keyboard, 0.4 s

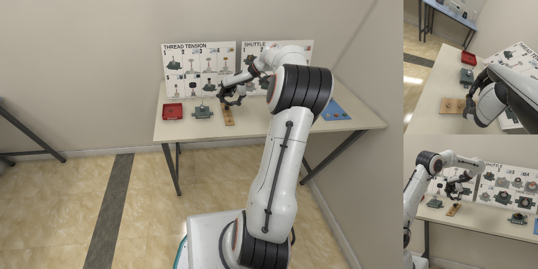R 140 558 670, -5 100 -8, -95 -2 31, 4, tips 25 47 155, 26 81 158, 10 63 91, -14 60 82, -31 59 74. Camera 642, 0 77 64, 100 0 0

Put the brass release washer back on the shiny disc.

> a64 r32 w9 x4
